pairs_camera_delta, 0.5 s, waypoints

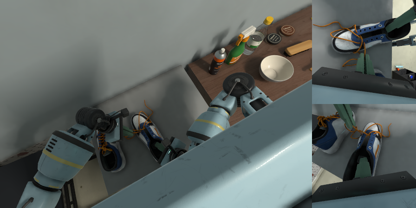R 11 179 639, -51 -8 85, 52 -82 23, 0. L -115 128 649, 47 39 79, 15 85 -51, 3. Base. Camera 744, -11 -33 -94

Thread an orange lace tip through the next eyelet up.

R: position x=+1 y=+1 z=+1 rotation rx=-0.2 ry=+0.1 rz=+0.0 | L: position x=-1 y=-4 z=+1 grip=+3 | base forward=+0 left=+0 turn_left=+0.0
